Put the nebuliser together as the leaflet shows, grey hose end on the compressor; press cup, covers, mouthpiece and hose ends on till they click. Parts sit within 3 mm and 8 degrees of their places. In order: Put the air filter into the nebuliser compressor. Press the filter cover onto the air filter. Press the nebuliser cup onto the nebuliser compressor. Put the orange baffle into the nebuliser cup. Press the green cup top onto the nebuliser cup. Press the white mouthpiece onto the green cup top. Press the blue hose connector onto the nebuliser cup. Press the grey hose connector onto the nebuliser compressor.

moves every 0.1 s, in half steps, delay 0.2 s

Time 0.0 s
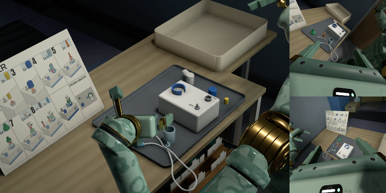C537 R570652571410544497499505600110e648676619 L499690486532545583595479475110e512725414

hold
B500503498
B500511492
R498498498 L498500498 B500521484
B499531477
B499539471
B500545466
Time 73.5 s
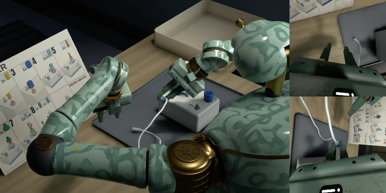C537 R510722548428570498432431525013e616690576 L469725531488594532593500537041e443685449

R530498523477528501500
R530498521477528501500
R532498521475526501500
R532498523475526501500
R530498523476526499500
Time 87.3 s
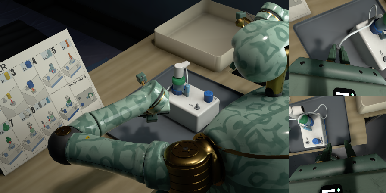C537 R571716583467591527563500578040e659687570 L500741553495578562599499510013e450697470

L539476490513534499500
L539476490511534498500
L539476490511534496500e494496482
L539478488511534494500e494494482
L539478488511534494500e495498485
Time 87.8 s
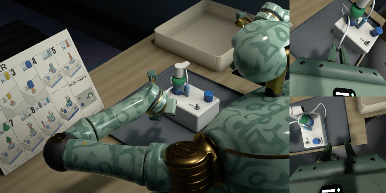C537 R571716583467591527563500578040e659687570 L510735551516571568597499478013e448698465

L539476488509534494500
L537476487509534494500
L537478487509534494500
L539480490511532494500
L540484494511528494500
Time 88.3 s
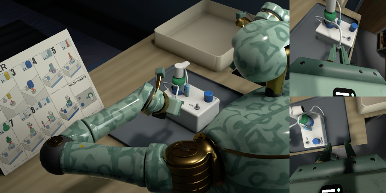C537 R571716583467591527563500578040e659687570 L521729548541563566585499448013e446697461

L538502506505520497500
L532516515502510498500
L520512512
hold
hold
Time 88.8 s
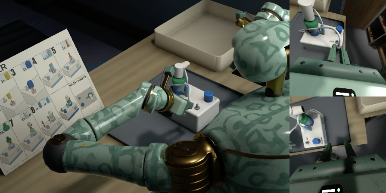C537 R571716583467591527563500578040e658687570 L531728548557557559572500430013e448699465

hold
hold
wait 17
L512500513
L523502525
L530502533
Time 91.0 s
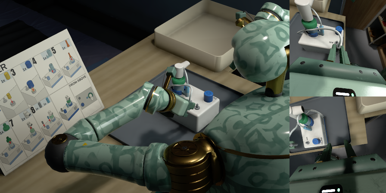C537 R571716583467591527563500578040e659687570 L532728549557557559572500431013e448700466

L528502531
L518504520
L508506510
L503508503e501498504
L502510500
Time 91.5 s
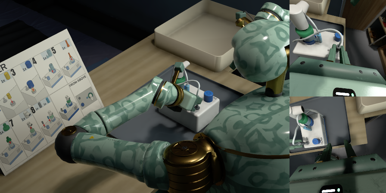C537 R571716583467591527563500578040e658687570 L538729556557557559572500431013e453701475

L500512500
L500512498
hold
hold
hold
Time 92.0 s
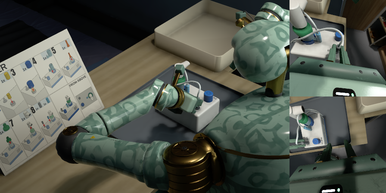C537 R571716583467591527563500578040e658687570 L538732557557556560572500431013e453702476

hold
L500510498
L500520498
L500528498
L500532498
L500526498
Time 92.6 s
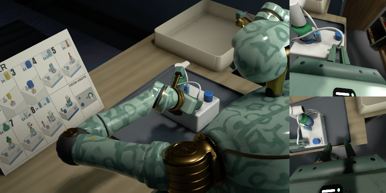C537 R571716583467591527563500578040e659687570 L538733557557556560572501431013e453704475

hold
hold
L500518500
L500512500
L500504500
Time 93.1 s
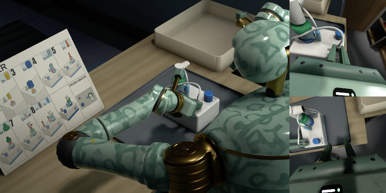C537 R572716583467591527563500578040e659687570 L538734557558554561572501431013e453705474

L500498500
L500496498
hold
hold
L500496498500500500511
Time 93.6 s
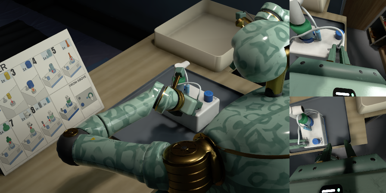C537 R571716583467591527563500578040e659687570 L538734557557557559572500431013e454704475

hold
R500500498
hold
L491500492
L477496475
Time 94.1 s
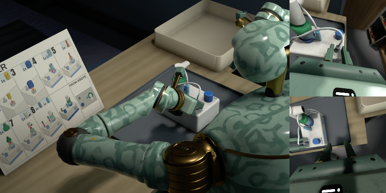C537 R571716583467591527563500578040e658687570 L538734557557557559572500431024e454703475

L464492460
L457492454
L455488452497502503516
L454480449492502509500
L455472452485500511500e482448459
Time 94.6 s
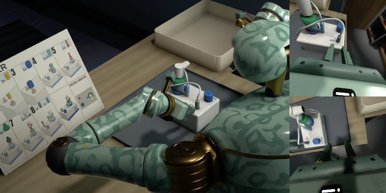C537 R571716583467591527563500578040e658687570 L530732548557557559572500431024e449702466

L460466459480500516500
L467462464479500520500
L468460467477500522500
L472464469479500520500
L478470477485500515500
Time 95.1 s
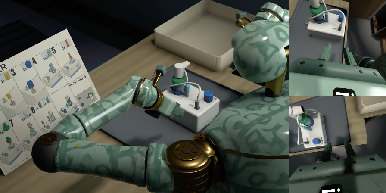C537 R571716583467591527563500578040e659687570 L519724537548573550572500431040e444689456

L485480485490500510500
hold
hold
hold
hold
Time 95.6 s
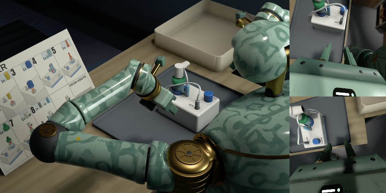C537 R571716583467591527563500578040e658687570 L515718532540581542572500431040e444681455

hold
hold
hold
hold
hold
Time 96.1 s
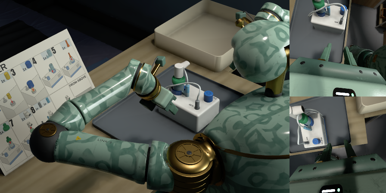C537 R571716583467591527563500578040e658687570 L515718532540582542572500431040e444681455

hold
hold
hold
hold
hold
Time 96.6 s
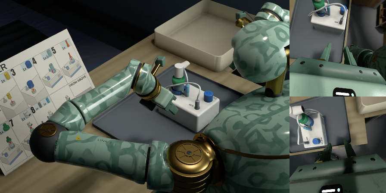C537 R571716583467591527563500578040e658687570 L515718532540582542572500431040e444681455

done
